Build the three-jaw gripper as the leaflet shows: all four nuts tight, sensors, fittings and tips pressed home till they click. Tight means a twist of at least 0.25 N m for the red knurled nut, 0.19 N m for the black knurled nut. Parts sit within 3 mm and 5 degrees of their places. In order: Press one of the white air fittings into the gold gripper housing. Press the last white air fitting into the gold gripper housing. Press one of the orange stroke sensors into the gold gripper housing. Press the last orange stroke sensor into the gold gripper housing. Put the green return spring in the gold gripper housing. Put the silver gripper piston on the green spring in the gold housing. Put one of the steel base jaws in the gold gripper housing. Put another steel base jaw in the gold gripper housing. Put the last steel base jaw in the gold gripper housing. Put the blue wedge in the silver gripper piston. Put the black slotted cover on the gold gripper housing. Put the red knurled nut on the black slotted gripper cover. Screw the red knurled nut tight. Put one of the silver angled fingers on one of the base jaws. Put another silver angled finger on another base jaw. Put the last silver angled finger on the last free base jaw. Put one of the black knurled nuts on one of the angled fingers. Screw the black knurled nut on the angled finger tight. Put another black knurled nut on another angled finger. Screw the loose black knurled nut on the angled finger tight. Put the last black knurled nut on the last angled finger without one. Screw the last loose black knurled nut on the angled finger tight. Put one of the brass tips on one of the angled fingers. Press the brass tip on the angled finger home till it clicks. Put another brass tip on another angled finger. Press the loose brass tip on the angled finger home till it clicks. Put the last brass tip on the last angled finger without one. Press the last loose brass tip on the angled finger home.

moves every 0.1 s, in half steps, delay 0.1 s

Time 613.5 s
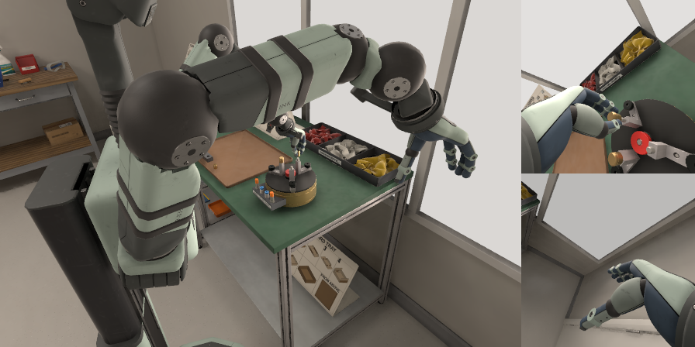C532 R562570360500600500598500522081t513490603i518589604m503589605r489590602e476525322 L524642511500600500438500422008t513472604i521452605m504452605r491464547e468537477

hold
L497500501
L497500503
hold
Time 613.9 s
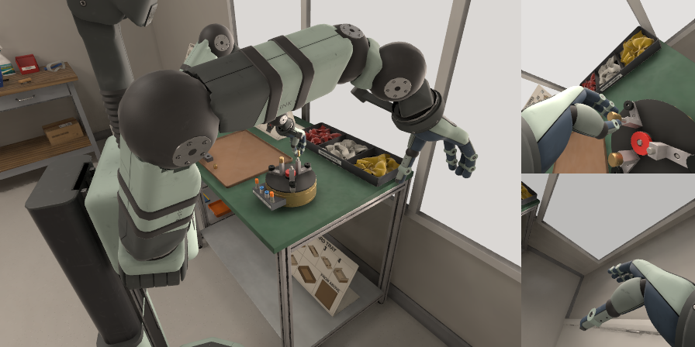C532 R562570361500600500598500522081t513490603i518589604m503589605r489590602e476525322 L524642511500600499438500422008t513472604i521452605m504452605r491464547e468537477

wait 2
L497500497
L497506497
L499510497
L499510497
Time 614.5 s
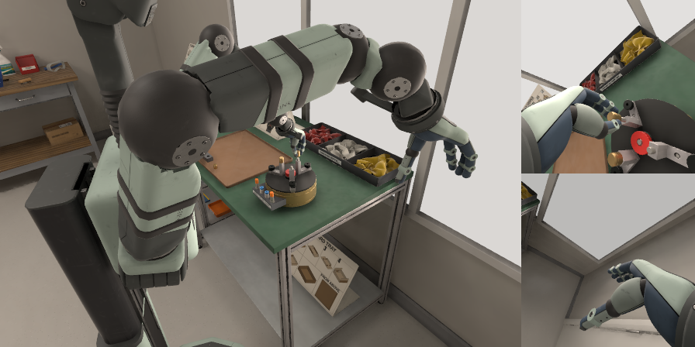C532 R562570361500600500598500522081t513490603i518589604m503589605r489590602e476525322 L524643511500600500438500422008t513472604i521452605m504452605r491464547e469538477

L499510497
L499510497
L498508499
L496510499
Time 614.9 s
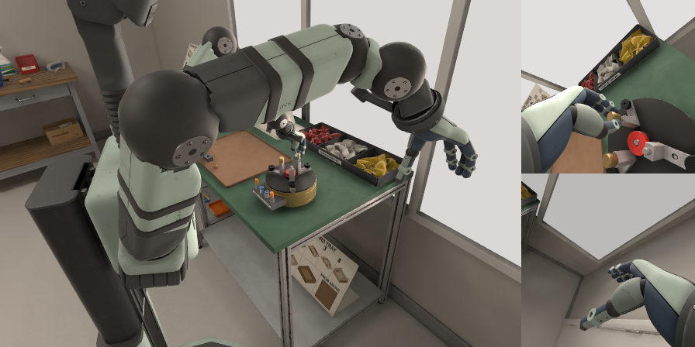C532 R562570361500600500598500522081t513490603i518589604m503589605r489590602e476525322 L524645511500600500438500422007t512472604i521452605m504452605r491464547e470539478

L496510499
L498508499
hold
hold
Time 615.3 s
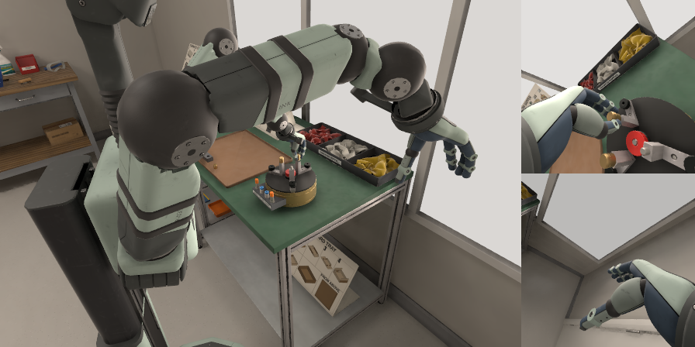C532 R562570360500600500598500522081t513490603i518589604m503589605r489590602e476525323 L524647511500600500438500422007t512472604i521452605m504452605r491464547e471540478

L498500499500500500500
hold
L498500499
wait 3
Lt501493498i499504498m500504498
Lt500499500i500501500m500501500
L496498499t500501500i500499500m500499500
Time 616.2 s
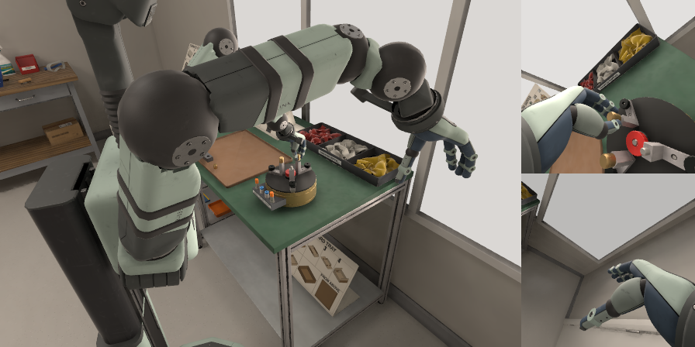C532 R562570361500600500598500522081t513490603i518589604m503589605r489590602e476525323 L524646511500600500438500422008t512472604i521452605m504452605r491464547e471540478

hold
Lt500501500i500499500m500499500
Li500499500m500499500
Lt500505500i500496500m500495500
Lt500506500i499491499m500491499r500501504
